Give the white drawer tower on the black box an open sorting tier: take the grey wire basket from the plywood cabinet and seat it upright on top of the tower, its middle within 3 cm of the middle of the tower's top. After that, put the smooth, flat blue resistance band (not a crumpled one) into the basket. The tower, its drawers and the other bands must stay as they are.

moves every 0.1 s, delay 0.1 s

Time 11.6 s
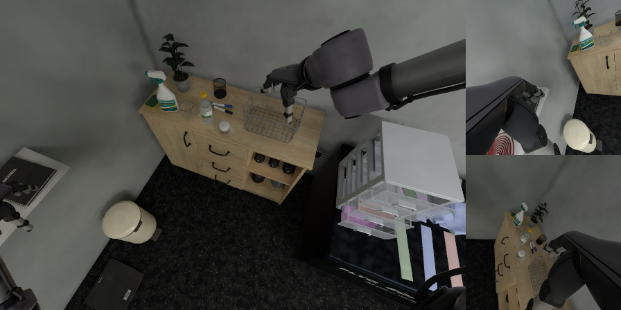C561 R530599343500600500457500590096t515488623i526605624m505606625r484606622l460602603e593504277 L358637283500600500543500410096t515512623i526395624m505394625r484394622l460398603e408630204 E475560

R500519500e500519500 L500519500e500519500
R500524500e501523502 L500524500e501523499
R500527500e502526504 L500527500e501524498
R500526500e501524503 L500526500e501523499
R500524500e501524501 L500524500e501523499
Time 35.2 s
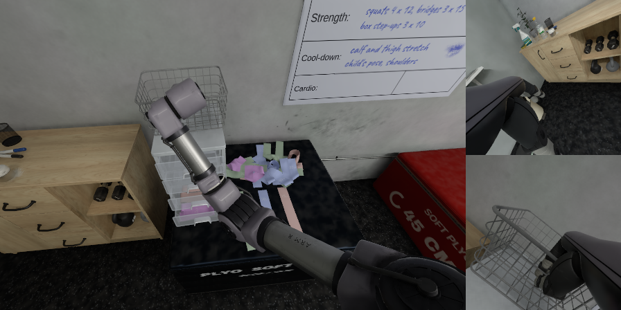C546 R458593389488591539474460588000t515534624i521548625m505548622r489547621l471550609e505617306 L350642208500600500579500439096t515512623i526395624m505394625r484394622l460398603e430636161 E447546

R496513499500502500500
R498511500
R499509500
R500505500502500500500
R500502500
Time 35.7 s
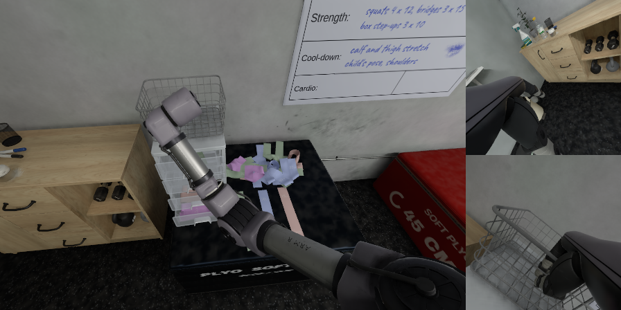C546 R456600389490593536477462590000t515534624i521548625m505548622r489547621l471550609e505620304 L350642208500600500579500439096t515512623i526395624m505394625r484394622l460398603e430636161 E447546

hold
hold
R500502501500500500500t503520493i499491496m500497498r500497498
Rt500499500i500499500m500499500r500499500
Ri500501500m500501500r500501500l500501500
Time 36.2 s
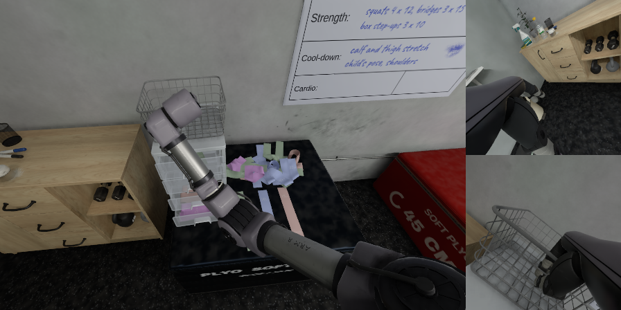C546 R456601389490593536477463590000t515534624i521549625m505548622r489547621l471550609e505620304 L350642208500600500579500439096t515512623i526395624m505394625r484394622l460398603e431636160 E447546

R500502499
Rt500501500i500501500m500501500r500501500l500502500
Rt500499500i500501500m500501500r500501500l500502500
Rt500496499i501506500m500505500r500505500l499505500
Rt500493500i501515501m500511502r499508500l498511501
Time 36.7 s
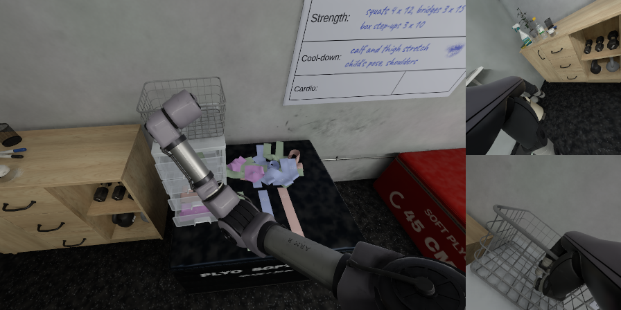C546 R456601389490593536477462590004t515532624i521551625m505550622r489549621l471551608e505620304 L350642208500600500579500439096t515512623i526395624m505394625r484394622l460398603e431636160 E447546

Rt500492500i501515500m500514502r498518501l497514501
Rt500491501i501514500m500514502r499513500
Rt500495500m500510501r499510500l498508500
Rt500499500r499507500l499506500
hold
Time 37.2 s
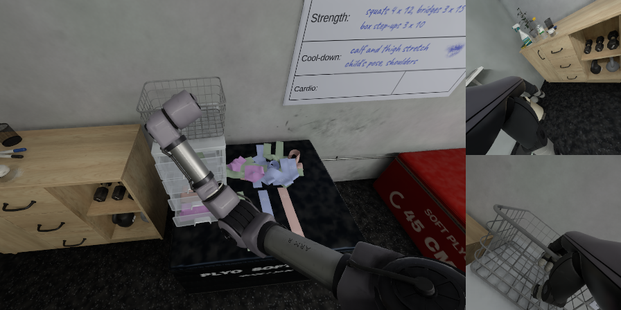C546 R456601389490593537477462590033t514521624i522570625m505568625r487566621l468567609e505620304 L350642208500600500579500439096t515512623i526395624m505394625r484394622l460398603e431636160 E447546

Rt500502500
Rl500501500
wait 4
R499499499
hold
hold
hold
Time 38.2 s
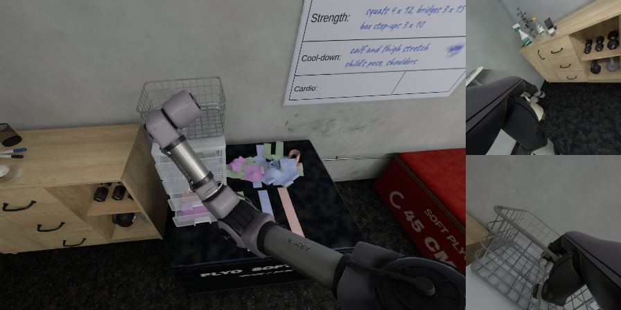C546 R456601389490593537477462590033t515523624i523571626m505570625r487572622l467572609e505620303 L350642208500600500579500439096t515512623i526395624m505394625r484394622l460398603e431636160 E447546

R500495500t500498500i500502500m500502500r500502500l500502500
R500488500t500494500i501505500m500506500r500505500l499505500
R500477500t500493500i501506500m500507500r499506500l499506500
R500468500
R500459500
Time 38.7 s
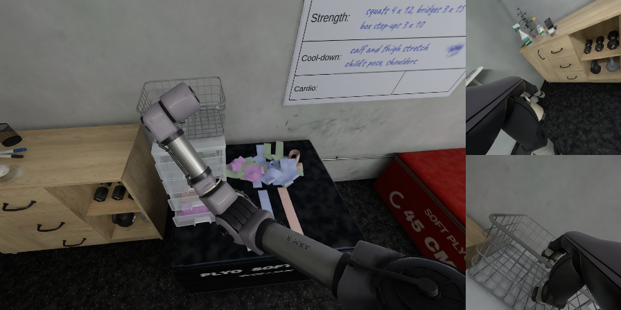C546 R456595389490593537477462590044t515517624i523576626m505577625r487577622l466577610e504617304 L350642208500600500579500439096t515512623i526395624m505394625r484394622l460398603e430636160 E447546

R502455500i500501500l500501500
R509458500t500496500i500504500m500504500r500504500l499504500
R519466499t500493500i501507500m500507500r499507500l499507500
R531477499501500500500t500493500i501507500m500507500r499507500l499504500
R542485499l499504500
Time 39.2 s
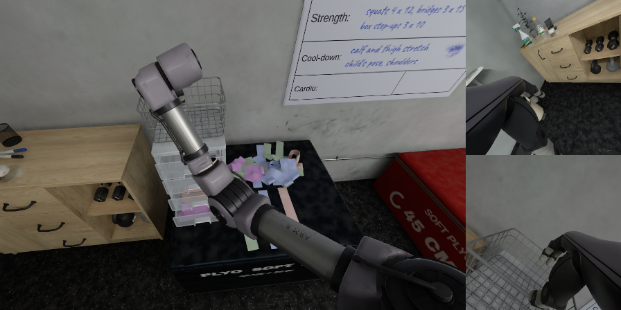C546 R461575388490592537477462590057t514511624i524582626m505583625r486583622l464583610e500605309 L350642208500600500579500439096t515512623i526395624m505394625r484394622l460398603e431636160 E447546

R550495499501500500500
R555500499502500500500
R556502499
R556502499501500500500
R552506500
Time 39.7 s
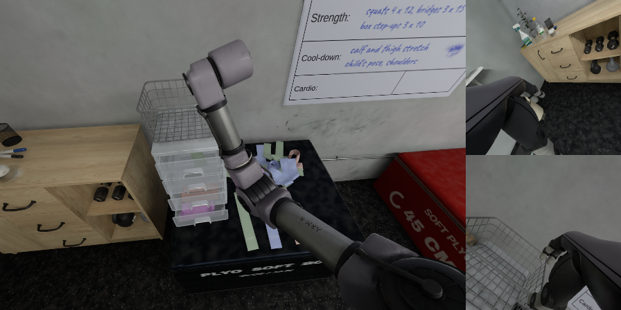C546 R488573388489591540477459588062t514508624i524585626m505586625r486586622l464586610e516611319 L350642208500600500579500439096t515512623i526395624m505394625r484394622l460398603e430636160 E447546

R547512501
R536522502499501500500
R526532504498501500500
R515544505497501499500
R508551505496501499500
